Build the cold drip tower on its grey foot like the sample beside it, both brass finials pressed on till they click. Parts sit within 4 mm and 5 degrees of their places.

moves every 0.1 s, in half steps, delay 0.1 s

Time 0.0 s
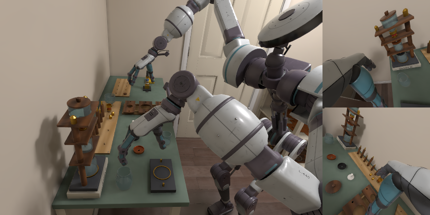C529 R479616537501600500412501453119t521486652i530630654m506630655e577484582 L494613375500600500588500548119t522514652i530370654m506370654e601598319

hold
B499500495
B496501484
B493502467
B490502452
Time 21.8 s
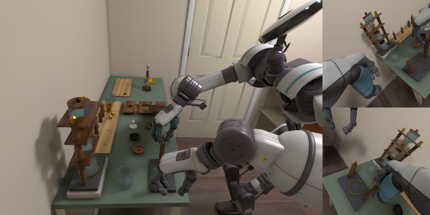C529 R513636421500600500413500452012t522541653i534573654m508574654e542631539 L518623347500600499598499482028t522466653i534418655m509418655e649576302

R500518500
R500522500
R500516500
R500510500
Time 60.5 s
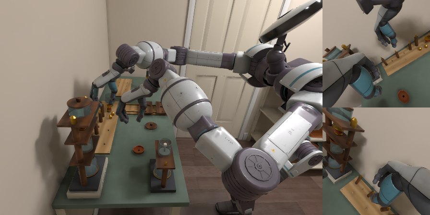C529 R438619466500600500406500467032t521532653i534584654m509584655e533579564 L474619433501600499600499508032t522468653i534416655m509416655e566601345

R451534601500512502500e515516540 L389522530500492502500
R455532601500512502500e515512540 L388524522500492502500
R459534602500510500500 L387526516499494504500
R462534604500508500500 L386530510501494504500
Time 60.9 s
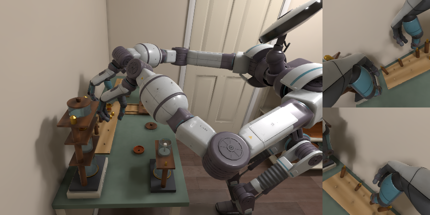C529 R428626487500600500403500475032t521532653i534584654m509584655e536582573 L452623439502600498599499514032t522468653i534416655m509416655e554600361

R469536603500506500500 L391536502
R476532596e519512539 L405540498499496504500e473496557
R484528581e516508532 L424540494
R489522555e511506522 L450536494
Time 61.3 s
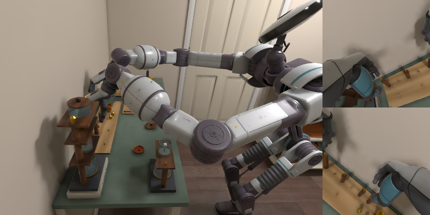C529 R422632508500600499402500478032t521532653i534584654m509584655e540585581 L431631441501600498599499517032t522468653i534416655m509416655e546600376

R494518533 L473530492
R496508514 L487520492
R499504506502502500500 L495510495
hold
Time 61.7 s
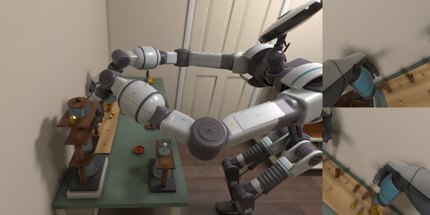C529 R420636514500600500402500478032t521532653i534584654m509584655e542587584 L425636440500600498599500517032t522468653i534416655m509416655e545600380

hold
R500500500
hold
L500502498
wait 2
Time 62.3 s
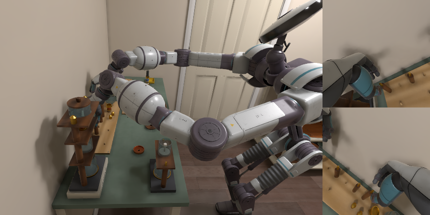C529 R420636514500600500402500479032t521532653i534584654m509584655e542587584 L425636440500600498599501517032t522468653i534416655m509416655e545601380

hold
R500520500500500502500 L500520500502502500500
R500540500 L500540500
R500552500 L500554500
R498548500 L500548500
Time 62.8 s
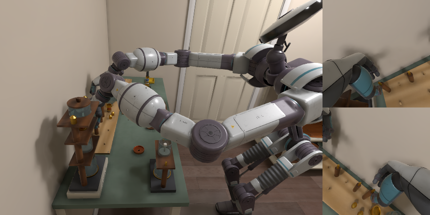C529 R421640514499600500402499479032t521532653i534584654m509584655e542589584 L426640440500600499599501516032t522468653i534416655m509416655e546603380

R500540500 L500540500
R502532500t500503500i500499500m500498500 L502532500t500498500i500503500m500502500
R500520500t500506500i500496500m500495500 L500522500t500495500i500506500m500506500
R500514500i500496500m500495500 L500514500i500506500
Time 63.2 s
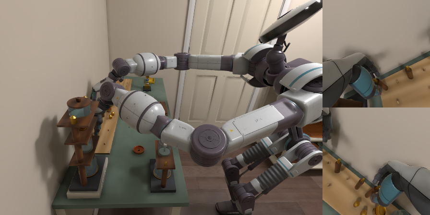C529 R420648514499600500402499479031t521532653i534584654m509584655e543593584 L426649440500600499599500516031t522468653i534416655m509416655e547608380

Rt500505500i500496500m500495500 Lt500496500i500507500m500506500
Rt500504500i500496500m500495500 L500504500t500496500i500507500m500506500
R500500500t500504500i500495500m500495500 Lt499496500i500507500m500506500
Rt500505500i500495500m500494500 Lt499496500i500507500m500506500
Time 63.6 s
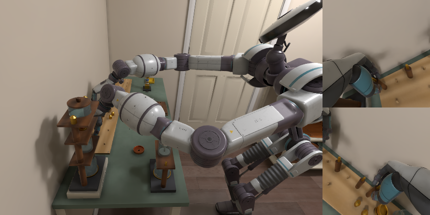C529 R420650514499600500402499479018t521539653i534579654m509577655e543594583 L425651440500600499599501516017t522462653i534425655m509424655e547608380

Rt500499500i500495500m500500499 Lt500497499i500502499m500501499
Ri500495500 Lt501492498i499503498m499502498
Rt500504499i499500500m500497499 Lt502488496i499504497m499504497
Rt501510498i499500499m500495499 Li499505498m500505498
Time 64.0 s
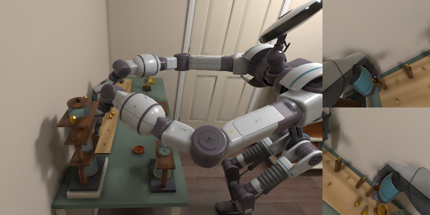C529 R420650514499600500402499479015t521538654i534573655m509576654e543594583 L426651440500600499599501516014t521461653i534428655m509426655e547609380

Rt501512497i499498499m500494499 L500498500t501489497i499506498m500506498
R500494500m500494498e500490502 L500492500
R500484500i500496499 L500482500e497484496
R502468498 L502468500
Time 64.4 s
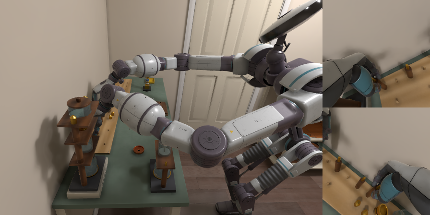C529 R420650514499600500402499479013t522541653i533574655m509575655e543593583 L425651440500600499599501516012t522460653i534428654m509426655e547608380

R509456493 L506454499
R523448477498498500500 L521440497500502498500
R539448461498496500500 L537432493500504498500
R557448445500492500500 L562430486500504500500
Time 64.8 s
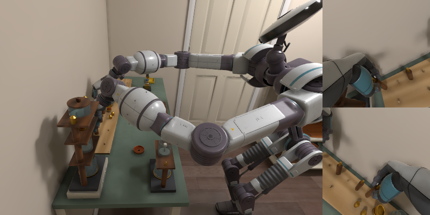C529 R422642512499600500402499478012t522542653i534573655m509575655e543590585 L427642440500600499599500516012t522460653i534429654m509427655e547604378

R567450434502490500500e504476513 L583434478500506500500e531486427
R574452427500490498500t500510497i499496498m499492497e501476508 L597444468500508498500e541488417
R574456425500490498500t500512497i499495498e499480504 L600450462500508498500e547490415
R574460425500488498500e498484500 L600460456500508498500e553496418
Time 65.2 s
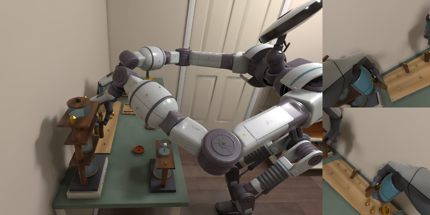C529 R435632499498600500404498473012t522542653i534573654m509575655e544586588 L443628436499600499599501512012t522460653i534429654m509427655e553602364

R574464427500486498500e497484496 L599464452500510498500e557494419
R576466425500486498500e495486491 L600470446501510496500e561494419
R576466423498486498500e492488487 L598474440501510496500e567492420
R576466423498486498500e490488483 L593476435501510496500e573490421
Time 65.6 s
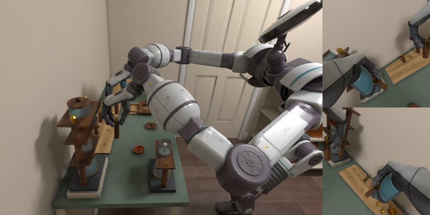C529 R451624484498600500407499464011t522542653i534573654m509575655e543583587 L463621426499600499600501505012t522460653i534429654m509427655e565601347

R576468423500486498500e488486480 L592478429501510496500e579488421
R576472423500486498500e485488476 L588482425501510496500e587486422
R576474423500486498500e485488472 L585484420500510498500e593482423
R576474423500486498500e482486465 L579484417500510498500
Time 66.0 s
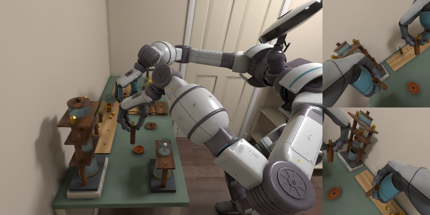C529 R467618468499600500411499455011t522542653i534573654m509575655e541580583 L482616412499600499600501498012t522460653i534429654m509427655e581599330

R578476423500486498500e482488465 L578488413500510498500
R578478423500486498500e481488459 L572490408500510498500
R578480423500488498500e480488453 L569492404500510498500
R577480421500488498500e480488451 L561494399502508498500
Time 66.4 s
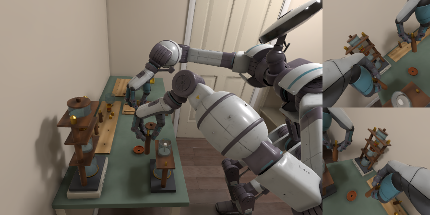C529 R483613452499600500416499446011t522542653i534573654m509575655e537578576 L498613394499600498600501491012t522460653i534429654m509427655e602594315

R579484421500488500500e480490449 L558498396502508498500
R579488421500490500500e479490441 L552504396500508498500
R578494423500492498500e480492439 L546510395500506498500
R569498430t499512496e482494439 L538516392500506498500
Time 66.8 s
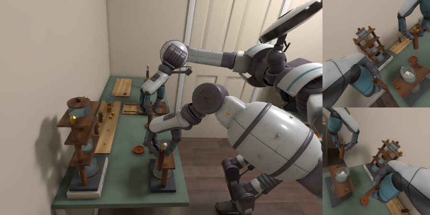C529 R499609436499600500420499440011t522542653i534573654m509575655e533575565 L510613373500600499599500485012t522460653i534429654m509427655e627586306

R558504441e486496450 L534524395
R542506457 L525532413500502500500
R528508473 L516536436
R514510488 L509538463
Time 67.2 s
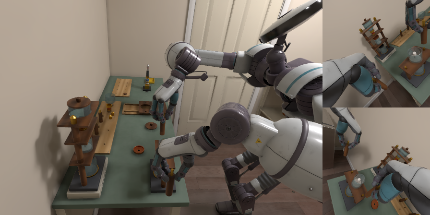C529 R512609423500600500421500438011t522542653i534573654m509575655e530574554 L517617352500600499598500482012t522460653i534429654m509427655e646577302

L502528482
R500502500 L501516494
hold
hold
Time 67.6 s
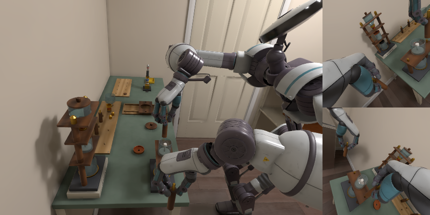C529 R513611422500600500421500438011t522542653i534573654m509575655e530575553 L518623347500600499598499482012t522460653i534429654m509427655e650575302

R500500500
hold
hold
hold
R498508502
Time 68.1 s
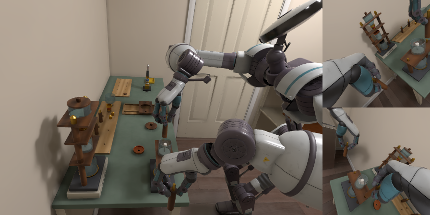C529 R514611422500600500421500438011t522542653i534573654m509575655e530575553 L518623347500600499598499482012t522460653i534429654m509427655e650575302

R494516501500498502500
R494518499
R496512499
R500512500
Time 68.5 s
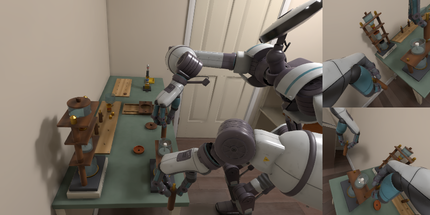C529 R513613422500600500422500438011t522542653i534573654m509575655e530577553 L518623347500600499598499482012t522460653i534429654m509427655e650575302

R502514500 Lt501489497m500507497
R502518500
R500520500
R498516500
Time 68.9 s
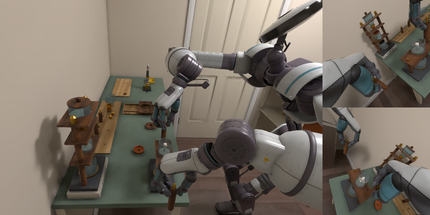C529 R513617422499600500422500438011t522542653i534573654m509575655e530579553 L518623347500600499598499482012t522460653i534429654m509427655e650575302

R498510500
R500506500
hold
R500502500
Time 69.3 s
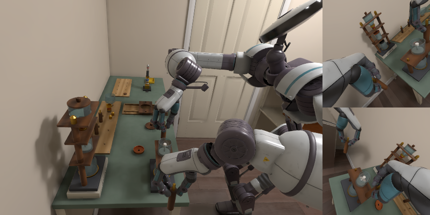C529 R513619422499600500422500438011t522542653i534573654m509575655e530580553 L518623347500600499598499482012t522460653i534429654m509427655e650575302

hold
hold
hold
Rt499506498i499498499m500496498 L499498508
R500500500t501500500i500499500m500499500 L498494516
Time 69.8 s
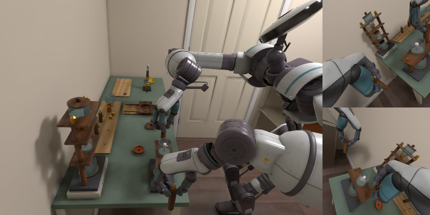C529 R513619422499600500422499438011t522542653i534573654m509575655e530580553 L518623347500600499598499482012t522460653i534429654m509427655e650575302

Rt500499500i500501500m500501500 L498490530500498500500
Ri500501500 L497484540500494500500
Ri500502500m500501500 L495474556500492500500
R500498502t500499500m500502500 L493466568500490500500
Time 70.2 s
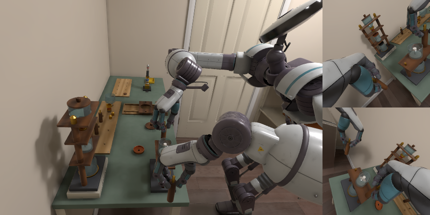C529 R513619422499600500422500438015t522540653i534574654m509576655e530580553 L518621354500600499599499484012t522460653i534429654m509427655e647577302

R500492502t500495500i500505500m500506500 L495464574500488500500
R500480500t500493500i500508500m500507499e498482498 L495466574500488500500
R500462498t500495500i500506500m500504499e498472498 L495466574500488500500e436524510
R500444500e499464496 L494470576500488500500e430522513
